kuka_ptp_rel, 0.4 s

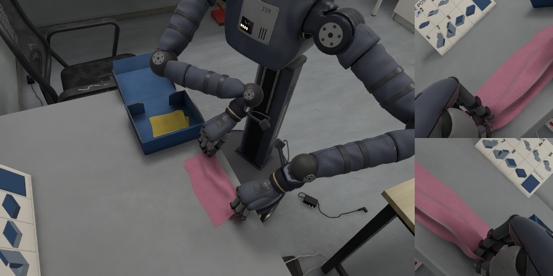R joints 52 -2 -99 104 9 -115 111, 375 90 822, 15 -4 -99, 96 -23 16, 0, tips 16 41 123, 22 57 126, 4 55 125, -13 55 122, -29 58 110. L joints 11 72 -39 116 55 -30 9, 456 282 823, 12 -9 -99, -83 54 -15, 1, tips 13 -39 123, 22 -53 126, 4 -56 125, -13 -58 123, -30 -57 110. Torso joints 698. Base. Camera 861 469 1633, -49 -41 -77, -69 72 6

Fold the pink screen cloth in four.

R: PTP_REL {A1 3.48, A2 -1.12, A3 -2.70, A4 0.45, A5 4.57, A6 -0.11, A7 4.21}
R: GRIP(36.5)
R: SET_thumb({thumb_x 0.0, thumb_y -11.7, thumb_z 1.1})
R: SET_index({index_x -0.8, index_y 7.0, index_z -1.2})
R: SET_middle({middle_x -0.1, middle_y 6.2, middle_z -1.4})
R: SET_ring({ring_x -0.3, ring_y 9.7, ring_z -0.4})
R: SET_little({little_x 1.4, little_y 9.6, little_z -1.0})
L: PTP_REL {A1 -0.73, A2 1.15, A3 0.39, A4 0.97, A5 -0.21, A6 0.46, A7 0.86}
L: GRIP(36.6)
L: SET_thumb({thumb_x -0.4, thumb_y 11.0, thumb_z 1.2})
L: SET_index({index_x -1.3, index_y -7.1, index_z -1.5})
L: SET_middle({middle_x -0.2, middle_y -8.6, middle_z 0.1})
L: SET_ring({ring_x 0.0, ring_y -5.6, ring_z -1.7})
L: SET_little({little_x 1.4, little_y -7.8, little_z -1.0})
